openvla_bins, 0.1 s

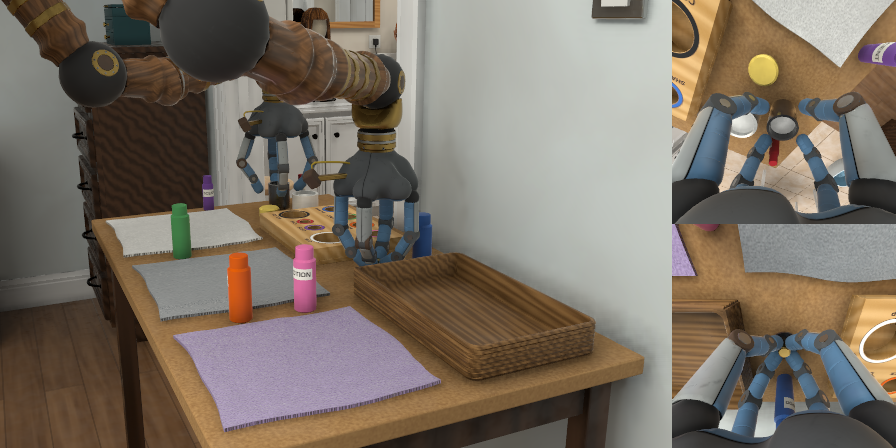R 63 58 1195, 0 96 27, 35 -26 90, 13, tips 0 -16 177, 16 0 176, 0 17 176, -16 0 176. L -125 -86 1618, 0 96 27, -98 6 -21, 65, tips 0 42 179, 42 0 178, 0 -42 179, -42 0 179. Base. Camera 408, 0 -96 -27

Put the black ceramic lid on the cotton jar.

128 128 128 128 128 128 0 128 128 128 128 128 128 128 128 128 128 128 128 128 128 128 128 128 128 71 128 128 128 128 128 128 128 129 128 128 128 128 128 128 128
